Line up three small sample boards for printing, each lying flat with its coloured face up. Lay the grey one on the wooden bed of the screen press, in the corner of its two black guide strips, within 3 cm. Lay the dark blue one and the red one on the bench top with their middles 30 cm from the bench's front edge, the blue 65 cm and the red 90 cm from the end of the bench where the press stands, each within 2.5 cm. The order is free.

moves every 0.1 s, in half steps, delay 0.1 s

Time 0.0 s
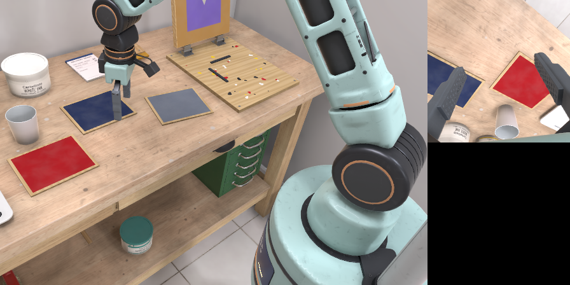C542 R464646431500600500494500400080e532529399

hold
R504504507500504500500
R509510520500510500500
R519522544500520500500
R529532568500530500500
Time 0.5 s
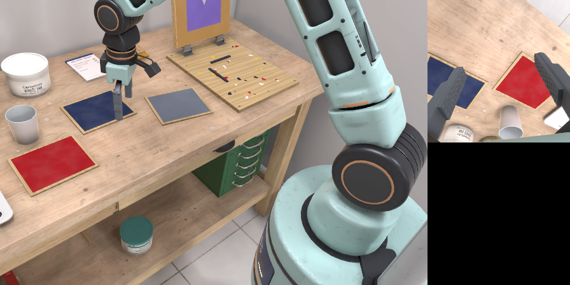C542 R465648434500600500489500401080e532530400

R538542587500538500500
R542546597500542500500
R544550601500544500500
R544550601500546500500
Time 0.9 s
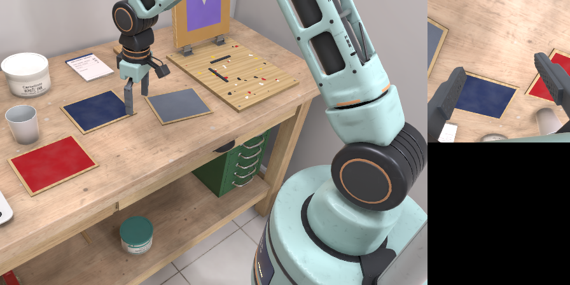C542 R472656451500600500465500406080e531535408

R544550601501546501500
R544548601501546501500
R544548598501546501500
R545548600500546500500
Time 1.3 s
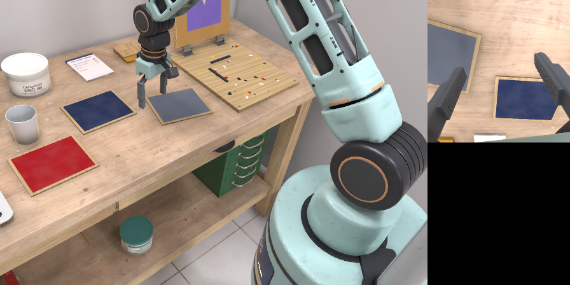C542 R480665469500600500440500420080e530543417

R544552598500544500500
R542554597500544500500
R539558591500540500500
R536562586503532500500
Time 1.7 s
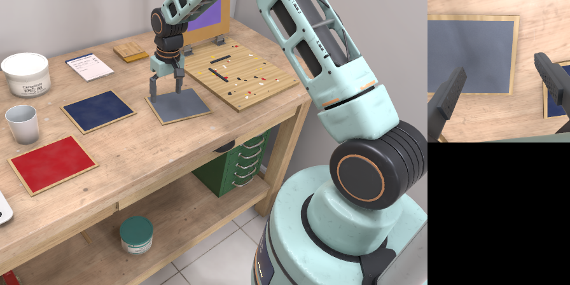C542 R488675486500600499420500440080e530554427

R531558569503522500500
R522548552501514501500
R515530531
R506514514
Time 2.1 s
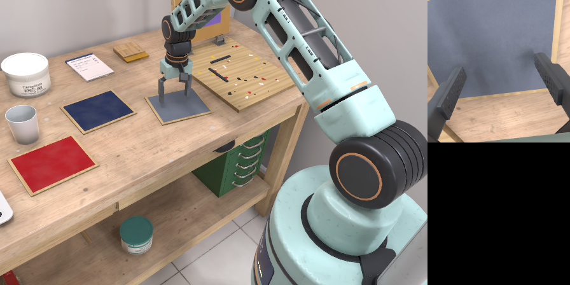C542 R492684496500600500414500449080e531563434

hold
hold
hold
R501502499
R501512499
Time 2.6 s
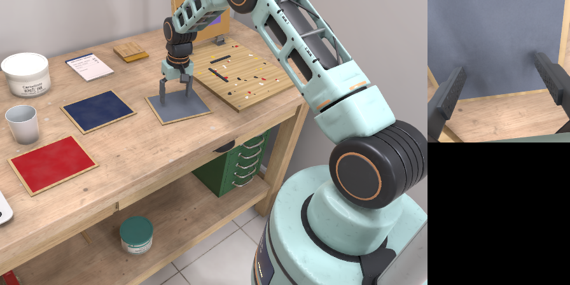C542 R493685497499600500414500449080e531564435

R501524499
R504526499500502500500
R510522493500504500500
R527512473500512500500
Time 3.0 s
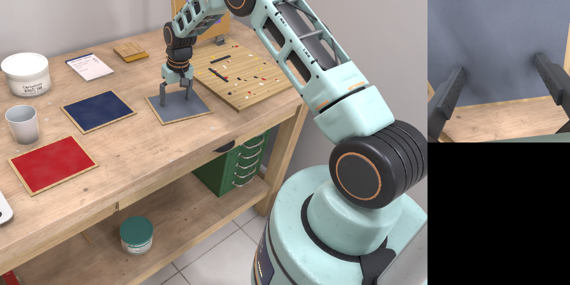C542 R493688497500600501414500449079e530565435

R546510450499520499500
R564510431499530499500
R577510421500536500500
R584510414500538500500
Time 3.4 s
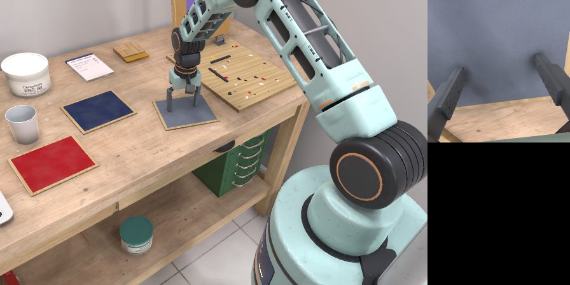C542 R501688488500600500408500461079e531560433

R585510410497538500500
R582510413497538500500
R574510421497534500500
R554506441497524500500
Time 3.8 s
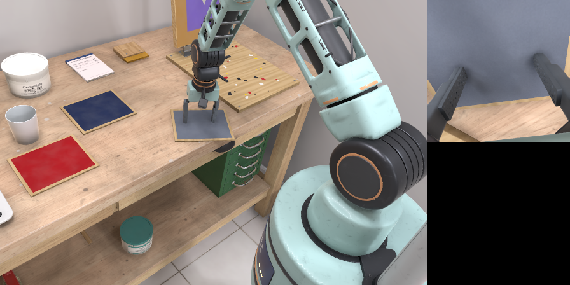C542 R516688472500600501401500485078e535547426

R533502463497516500500
R515490481
R507480490
R501478496
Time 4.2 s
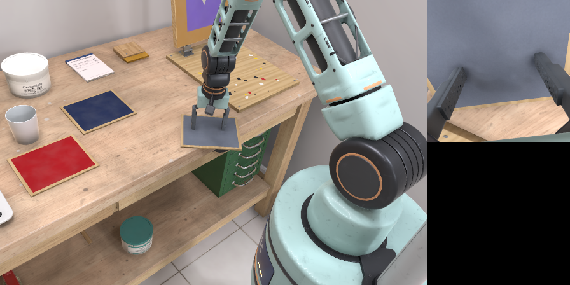C542 R520687468500600500400500492080e537545425

R501486499
hold
hold
R504498499500500506460
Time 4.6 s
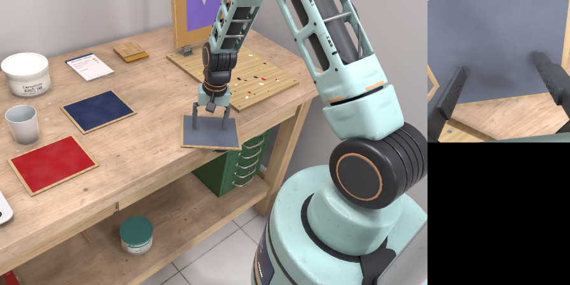C542 R520685467500600500400500492080e538543424

R510496496500500511460
R518492493497500523460
R527488490496500533500
R531486488496500538460e652482556
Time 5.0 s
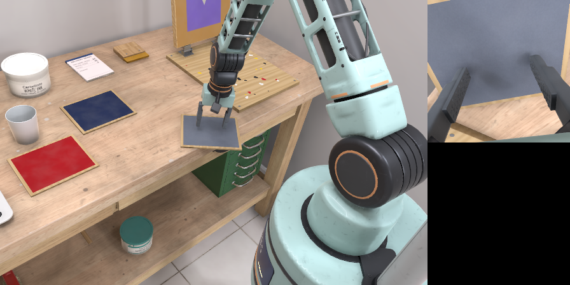C542 R523684466488599499401488492044e550540429

R534484488498500540500e663492553
R532486490498500540500e670506549
R532488493496500541500e677522544
R532490495496502541500e682538540
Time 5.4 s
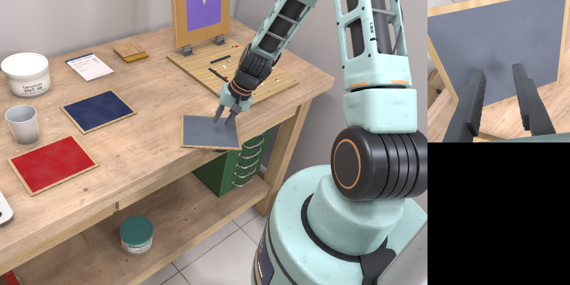C542 R529682464465594498407465492029e579540437

R531492497496502544500e689554533
R530492501496500544500e691570524
R531494500495500545500e687586512
R531496502496500544500
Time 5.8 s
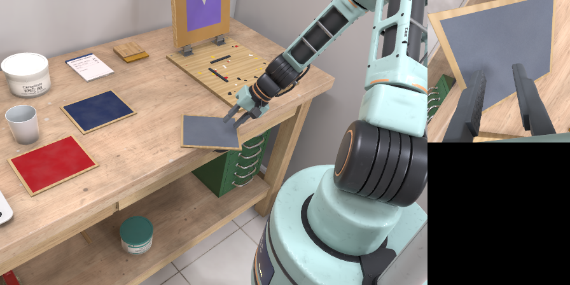C542 R534681464442581496419442494029e612551442

R531498502496502544500
R528500502498502545500
R527502501498500545500
R524506501498500545500
